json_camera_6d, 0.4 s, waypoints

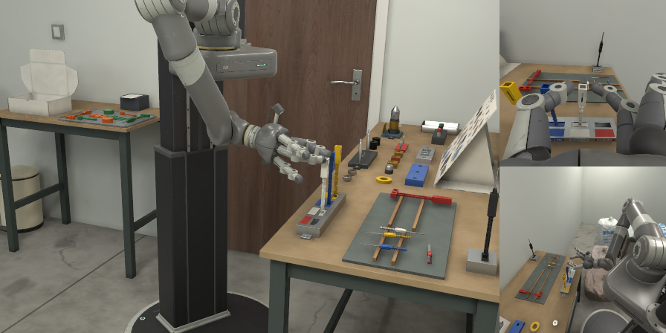R 180 -27 1459, 90 28 -33, -40 25 -88, 30, tips 0 -28 175, 30 120 161, 0 26 178, -30 125 157. Base. Camera 556, 2 -96 -28
{"arm": {"position": [0.180, -0.027, 1.459], "rotation": [0.167, -0.927, -0.336, -0.396, 0.249, -0.884], "gripper": 0.030, "thumb": [0.000, -0.028, 0.175], "index": [0.030, 0.120, 0.161], "middle": [0.000, 0.026, 0.178], "ring": [-0.030, 0.125, 0.157]}, "base": [0.000, 0.000, 0.000]}

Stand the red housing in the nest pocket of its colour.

{"arm": {"position": [0.230, -0.055, 1.453], "rotation": [0.405, -0.833, -0.376, -0.303, 0.265, -0.915], "gripper": 0.031, "thumb": [0.000, -0.028, 0.175], "index": [0.030, 0.123, 0.158], "middle": [0.000, 0.026, 0.178], "ring": [-0.030, 0.125, 0.157]}, "base": [0.000, 0.000, -0.001]}
